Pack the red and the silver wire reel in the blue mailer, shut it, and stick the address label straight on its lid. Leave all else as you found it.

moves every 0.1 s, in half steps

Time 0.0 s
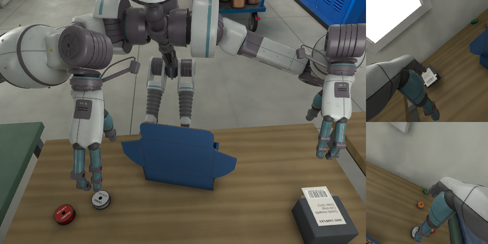C544 R452618340499600500490500401119t521486652i530630654m506630655e353597411 L594629370500600500510500599119t521513652i530370654m506370654e640646474

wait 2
R500502500 L500502500
Re499498503 Le499500503
Re499494503 Le497498503
Re499490503 Le495498504
Re499490503 Le495498504
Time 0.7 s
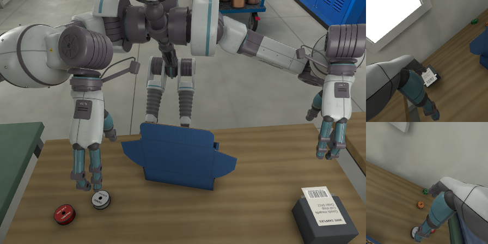C544 R452619340499600500490500401119t521486652i530630654m506630655e353596412 L594630370500600500510500599119t521513652i530370654m506370654e639646474

Re498490505 Le494498507
Re498488505 Le494498507
Re498486505 L500502500e492496507
R500504500e498486505 Le493496509
Re498482507 Le491494510
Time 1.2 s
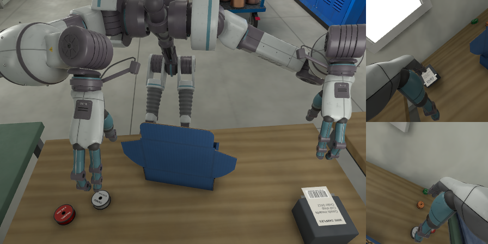C544 R452618340499600500490500401119t521486652i530630654m506630655e353592413 L595630370500600500510500599119t521513652i530370654m506370654e638645476

Re496482508 Le491494510
Re496480508 Le489492511
Re496480508 Le488492513
Re496476508 L500502500e488490513
R500502500e496478508 Le489490515
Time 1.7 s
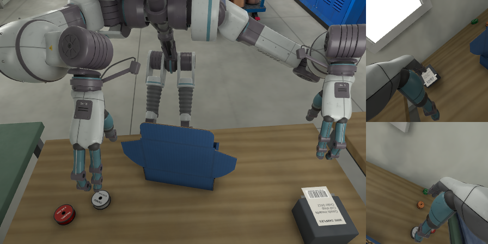C544 R452619340499600500490500401119t521486652i530630654m506630655e352587415 L594630370500600500510500599119t521513652i530370654m506370654e635643479

Re498478507 Le488490513
Re498478507 Le488488513
R500502500e498478507 Le489488515
Re498478507 L500502500e489486515
Re499478509 Le489486515
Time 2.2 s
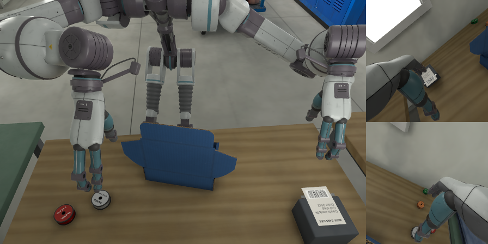C544 R452619340499600500490500401119t521486652i530630654m506630655e352581417 L594630370500600500510500599119t521513652i530370654m506370654e632640483

Re499476509 Le487486516
Re501474508 Le487484516
Re502474510 Le485484516
R500502500e502472510 L501502502e485482516
Re502470510 Le486480518
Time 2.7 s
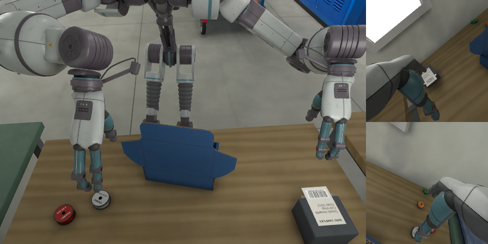C544 R452619340499600500490500401119t521486652i530630654m506630655e352574419 L594630370500600500510500599119t521513652i530370654m506370654e628635487

Re502472512 Le485480516
Re504470511 Le485478516
Re505468513 Le485478516
Re508468514 Le483478517
Re508464516 Le482476515
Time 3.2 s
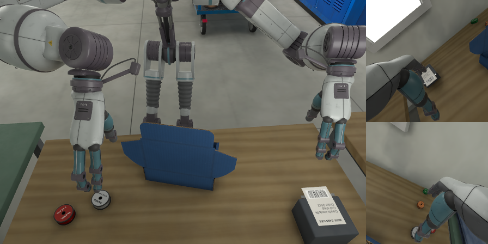C544 R452619340499600500490500401119t521486652i530630654m506630655e353566422 L594630370499600500510500599119t521513652i530370654m506370654e624630492

Re509462518 Le482476515
R500500500e511462517 Le482476515
Re511466517 L500498500e484478515
R502498499e510472515 Le487482511
Re509478514 Le488486509
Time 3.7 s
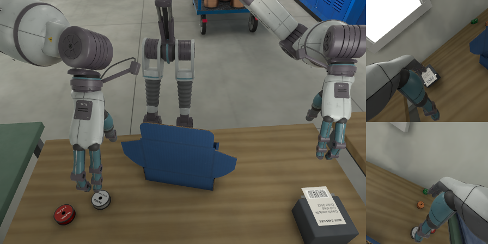C544 R452619340499600500490500400119t521486652i530630654m506630655e356557427 L594630370499600500510500599119t521513652i530370654m506370654e620624496

R500498500e507480512 Le492488507
Re506482511 L500496500e493488505
R500496500 L500496500e495492504
L500496500e496494501
R500492500 Le498496501
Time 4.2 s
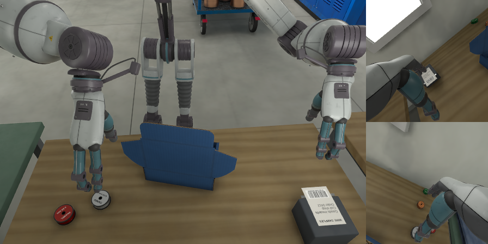C544 R452619340499600500490500400119t521486652i530630654m506630655e357553429 L594630370499600500510500599119t521513652i530370654m506370654e618622497

R500496500
hold
hold
hold
hold
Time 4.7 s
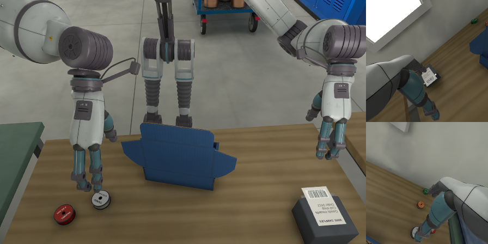C544 R452619340499600500490500400119t521486652i530630654m506630655e357553429 L594630370499600500510500599119t521513652i530370654m506370654e618622497

hold
B497497500
B491490500
B484482500
B478475500
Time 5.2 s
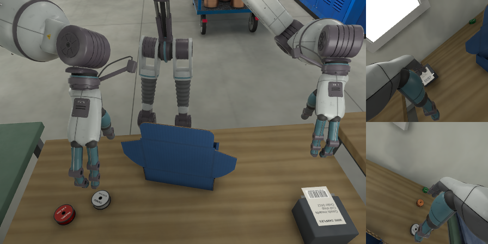C544 R448619344499600500490500400119t521486652i530630654m506630655e354553433 L591631374499600501510499599119t521513652i530370654m506370654e615622501

B474470500
B472467501
B471468501
B473470501
B478475500
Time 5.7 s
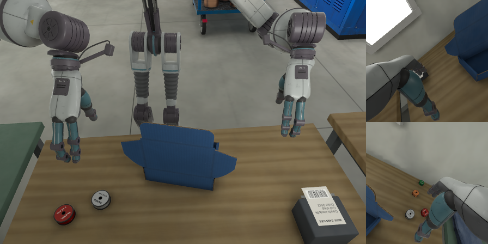C544 R433619361499600500490500400119t521486652i530630654m506630655e340553449 L575629392500600500510500600119t521513652i530370654m506370654e600622517

R504498499 B484482500
B491490500
hold
hold
hold
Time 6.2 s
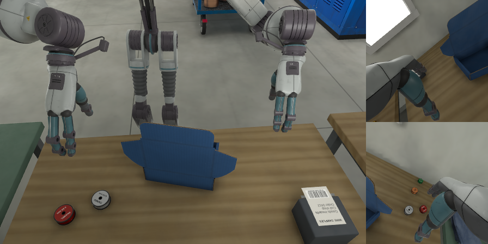C544 R430619364499600500490500400119t521486652i530630654m506630655e335553454 L572630395500600500510500600119t521513652i530370654m506370654e595622522

hold
hold
hold
hold
hold
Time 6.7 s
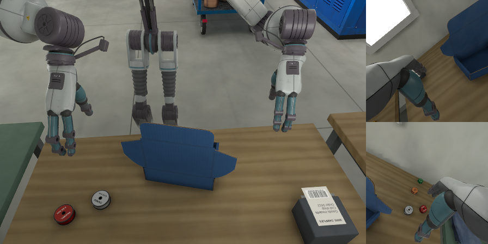C544 R429618364499600500490500400119t521486652i530630654m506630655e335552453 L572629395500600500510500600119t521513652i530370654m506370654e596622522

hold
hold
R497506497t500501500i500499500m500499500 L497500499501500502500t500499500i500501500m500501500
R491516493t500504501i500496501m500495500 L497504497500500504500t500496501i500504501m500505500
R485530484499498498500t500508501i500492501m500492500 L495510493499502509500t500492501i500507501m500508500
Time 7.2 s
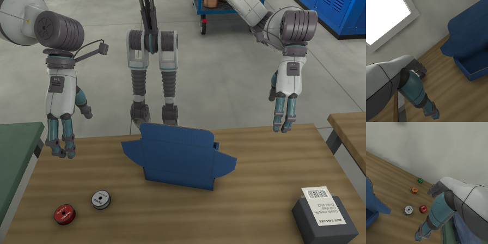C544 R429621363499600500490500400118t521489653i530627654m506627654e335553453 L572630394497600500510500599118t522511653i530373654m506373654e595622522

R480540475t500510501i500490501m500490500 L493512488500504513500t500490501i500510501m500510500
R475552467500498496500t500511500i500490500m500489500 L490514485499504515500t500489500i500511500m500511500
R471558464500496496500t500510500i500490500m500489500e496526506 L489516483500504517500t500490500i500510500m500511500
R469562463499496496500t500510500i500490500m500489500e498526505 L490520485500504517500t500490500i500510500m500511500
R469560463499498496500t500506500i500491500m500495500e498528507 L489516483498504518500t500489500i500510500m500511500
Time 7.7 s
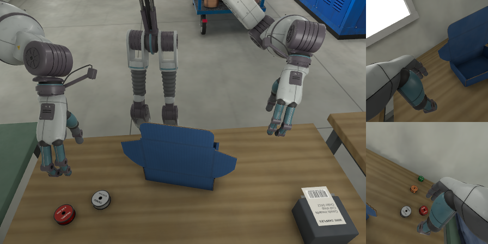C544 R423633355502600500493500400087t522504653i530611655m506612654e334560455 L569634391485599501514501599087t522496653i530389655m506388654e592625519

R468564465499498496500t500506500i500497500m500495500e502532506 L488518485499502520500t500489500i500511500m500511500
R470564464499498496500t500501500i500501500m500499500e504530505 L490520485501502519500t500489500i500510500m500511500
R470562464498496494500t500509500i500496500m500496500e506530504 L489520483501504519500t500490500i500510500m500511500
R471562464t500501500i500499500m500499500e507530502 L489520483498504518500t500490500i500511500m500511500
R470562464499498496500t500504500i500499500m500498500e511532500 L489518483498504518500t500491500i500511500m500511500
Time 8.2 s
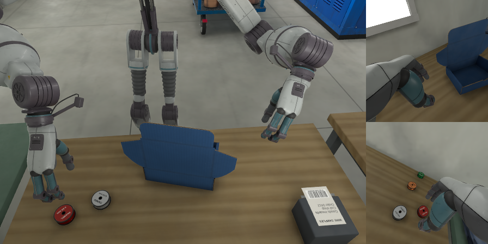C544 R414652345506600500496500400074t522512653i530606655m506607655e336568455 L565639386467594501517505598051t522478653i530407655m506407655e586629516

R471562464499498496500t500498500i500500499e515532499 L488520485501504519500t500491500i500511500m500511500
R472552466499498496500t500499500i500499500e513526500 L490514485500504517500t500491500i500506500m500505500
R477548472499498496500m500499500e515524499 L493516488499502513500t500492500i500505500m500505500
R483536483 L495514491500502511500t500494498i500507498m500504499
R489518487497498499500 L496504495t500501500i500502500m500501500
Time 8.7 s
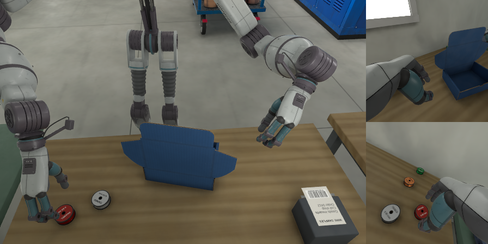C544 R408664338508600500498500400074t522511653i530605655m506606655e340574455 L562642383455589502519507598028t522467652i530419654m506418654e582632513

R495508493 L499502498t500499500m500501500
Lt500492499i500505499m500503499
R500500500 L500500500t502478495i500514496m500508498
Lt500500501i500499500m500499500
Rt500502500i500499500m500498500 L500500500501500502500t499507502m500497501
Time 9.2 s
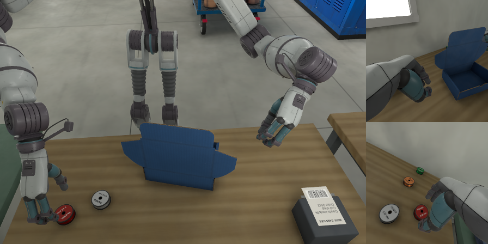C544 R408665338509600500499500400074t522511653i530605655m506606655e341575455 L562643383455589503519507598015t522458652i530424653m506421653e582632513

R499506498t500501500i500500499m500499500
R501512497t500510500i500494500m500497500
R503524497t500501500i500499500m500499500
R502532495t500504500i500497500m500498500
R502538495t500497500i500501500
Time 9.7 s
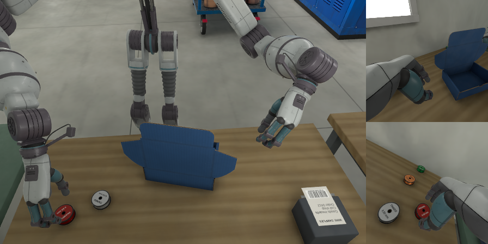C544 R408670337508600500499500400066t522516653i530601655m506603655e343578454 L562643383454589503519507598027t521466653i530418654m506418654e582632513

R504536494
R503532497e516512496
R502528499e512510498
R503520501e508508499
R503514501
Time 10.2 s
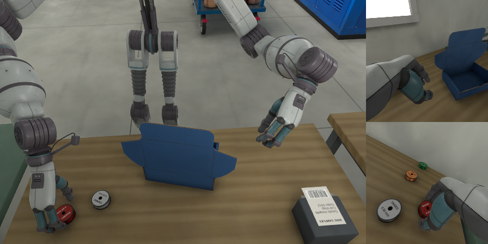C544 R409678336509600500499500400068t522514653i530602655m506602655e346582454 L562643383454589503519507598027t521466653i530418654m506418654e582632513

R500506500
hold
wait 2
Rt500502500i500498500m500498500
Rt500505500i500495500m500495500
Rm500495500
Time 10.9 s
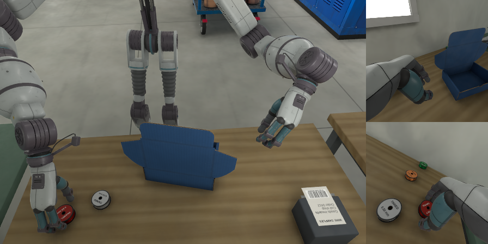C544 R409678336509600500499500400064t522516653i530600655m506600655e347582454 L562643383454589503519507598027t521466653i530418654m506418654e582632513

Rt500504500i500495500m500495500
Rt500504500i500495500m500495500
Rt500504500i500495500m500495500
Rt500504500i500495500m500495500
Rt500499500i500499500m500499500
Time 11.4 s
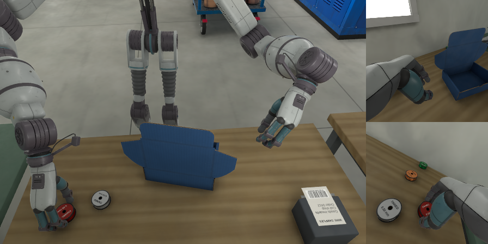C544 R409678336509600500499500400053t522520654i530593655m506593655e347582454 L562643383454589503519507598027t521466653i530418654m506418654e582632513

Rt500510499i500494499m500497499
Rt501521496i500488497m500494498
R500498500t502530493i500482496m500491497
R502494499t502528494
R505486502t502528494i499481496m500489497
R515476511500498500500
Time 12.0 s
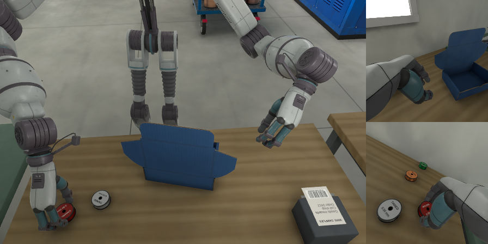C544 R409677336509600500499500400049t522523653i530592654m506592654e346582454 L562643383454589503519507598027t521466653i530418654m506418654e582632513

R527468522500496500500
R540462538500492500500
R547458557502490499500e467478510
R543458576502488499500e457476516
R540460590502488499500e453480524
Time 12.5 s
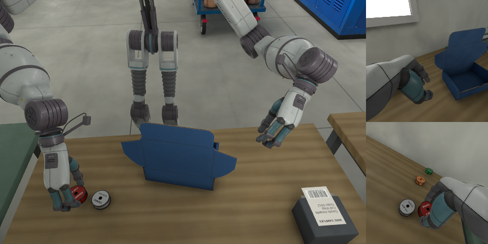C544 R419667348509600500506500400049t522523653i529592654m505592654e339577456 L562643383454589503519507598027t521466653i530418654m506418654e582632513

R534462596500488500500e451482529
R535464598500486500500e455484528
R537470599502486499500e460488526
R541472598504488499500e469490520
R550472592502488499500e481492511
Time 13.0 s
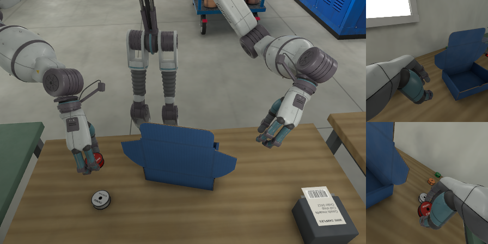C544 R429658373509600500517499401049t522523653i529592654m505592654e328574463 L562643383454589503519507598027t521466653i530418654m506418654e582632513

R557474588503488501500e493496505
R570478578503488501500e508500493
R580478566502488499500e523500483
R593488553502486499500e540506470
R599488535502488499500e554508462
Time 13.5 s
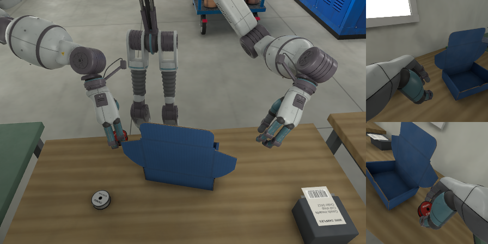C544 R448652392509600501527499404049t522523653i529592654m505592654e331574461 L562643383454589503519507598027t521466653i530418654m506418654e582632513

R605494523503488501500e569510455
R608496509502488499500e579510453
R609498495500488500500e585510453
R608500485500490500500e588508456
R605504478500490500500t501528493e591508459
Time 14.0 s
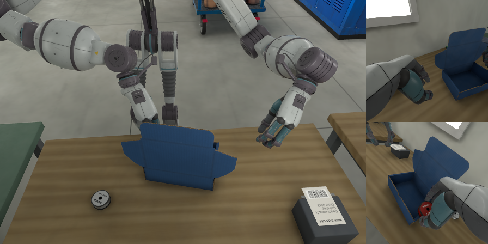C544 R476652393508600503537500407049t522523653i529592654m505592654e352577449 L562643383454589503519507598027t521466653i530418654m506418654e582632513

R605504473499488498500e593506463
R603506468499488498500e595506469
R600506465499490498500e596504472
R589506464497492499500e590504479
R577508467497492499500e577504484
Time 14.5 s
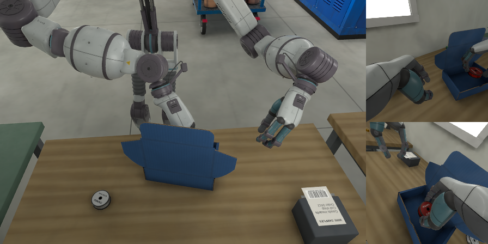C544 R502654385507600505546501411049t521523653i529592654m505592654e377578440 L562643383454589503519507598027t521466653i530418654m506418654e582632513

R555504475499494498500
R532502484499496498500
R512500491
hold
hold
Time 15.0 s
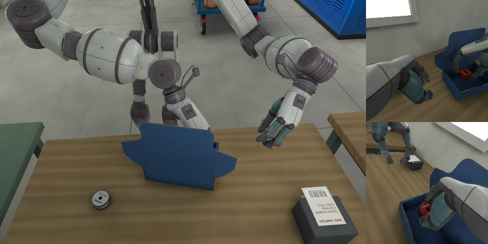C544 R510654381508600505549500413049t521523653i529592654m505592654e386578439 L562643383454589503519507598027t521466653i530418654m506418654e582632513

hold
R499510498
R497522499
R495542498
R495558498e507528508
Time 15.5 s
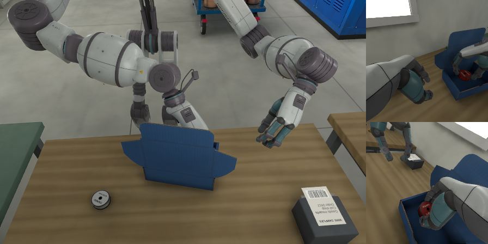C544 R510659381508600504549500413049t521523653i529592654m505592654e386581440 L562643383454589503519507598027t521466653i530418654m506418654e582632513

R497572499e512534510
R499574498e513536512
R497564499
R500548500
R500528500
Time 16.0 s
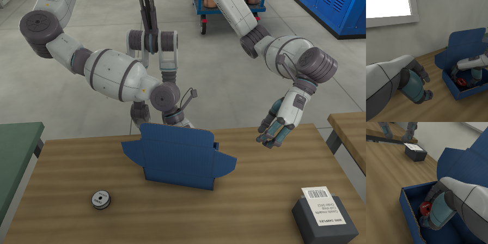C544 R509676380508600505549500413049t521523653i529592654m505592654e389589443 L562643383454589503519507598027t521466653i530418654m506418654e582632513

R501516502t500521496i500486497m501492498
Rt500507499i500495499m500497499
Rt500499500i500501500m500501500
hold
Ri500501500m500501500
Rt501500500i500501500m500501500
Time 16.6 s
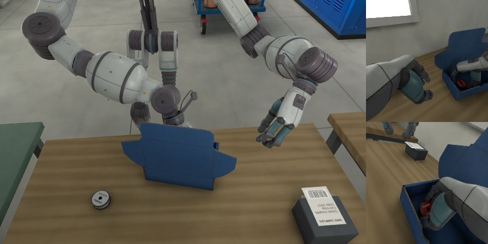C544 R509678381508600504549500413053t521520653i530594654m505594654e389591443 L562643383454589503519507598027t521466653i530418654m506418654e582632513

Rt500498500i500503500m500503500
Rt500495500i500506500m500506500
hold
Rt500498500i500503500m501502500
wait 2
R500488500
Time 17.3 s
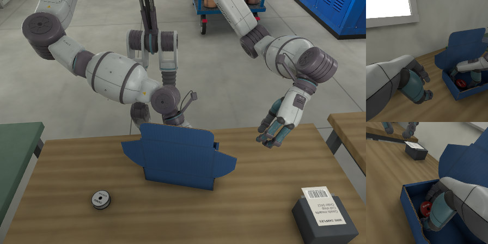C544 R509678381508600504549500413062t521516653i530599654m506599654e389591443 L562643383454589503519507598027t521466653i530418654m506418654e582632513

R500472500
R496448501e488468490
R491432505t500499500i500501500m500502500e478458487
R479418512500504500500t500495500i500505500m500505500e462456489
R464420524500506500500t500494500i500506500m500506500e447462494
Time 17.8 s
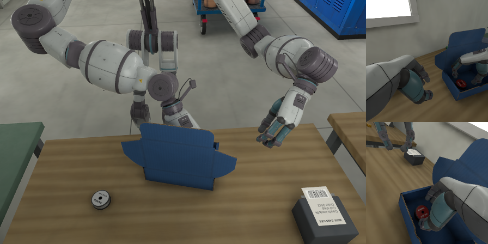C544 R507664382508600504548500412065t521515653i530601654m506601654e384583441 L562643383454589503519507598027t521466653i530418654m506418654e582632513

R446422533501506502500e432462500
R431428537501508502500e421462506
R420434537503510501500e414464511
R416432532502510499500e414462515
R415430524502510499500e415458519
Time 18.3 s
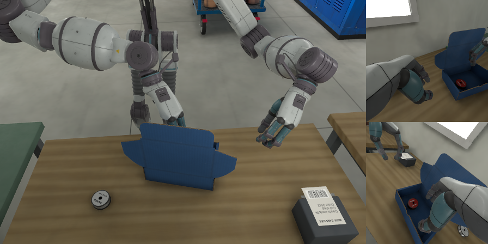C544 R490645391509600503541499409074t521511653i530605654m506605654e363574443 L562643383454589503519507598027t521466653i530418654m506418654e582632513

R412432516501510502500
R410434504501508502500
R410438493503508501500e424456526
R406446478503508501500e430456529
R406456467503508501500e437462530
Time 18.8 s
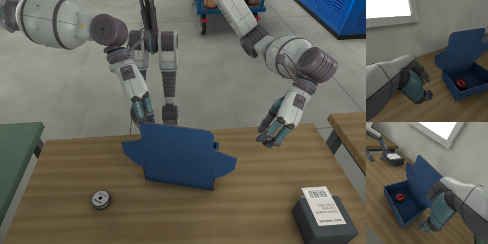C544 R467628391509600502533499406074t521511653i530605654m506605654e343563450 L562643383454589503519507598027t521466653i530418654m506418654e582632513

R409474451503508501500e445474529
R414492441501508502500e456486525
R423516431500510500500e471498519
R432532427500508500500
R441550424500508500500
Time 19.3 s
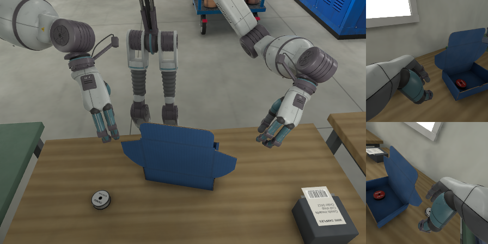C544 R445628376509600502526500403074t521511653i530605654m506605654e333560456 L562643383454589503519507598027t521466653i530418654m506418654e582632513

R453566426500508500500
R462578429498508501500e519534493
R469582430498506501500e524534491
R476588436498506501500e530540489
R482590441498506501500e536544488
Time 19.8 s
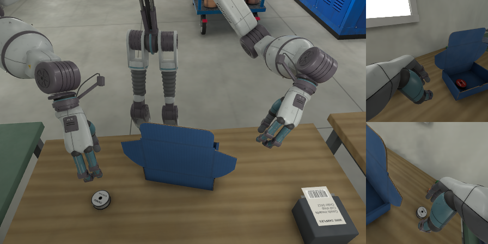C544 R435648357509600503520501402074t521511653i530605654m506605654e338569455 L562643383454589503519507598027t521466653i530418654m506418654e582632513

R485586448498506501500e537542490
R489572455497506499500e535538491
R492554469e528528494
R497536482498502501500
R501514491
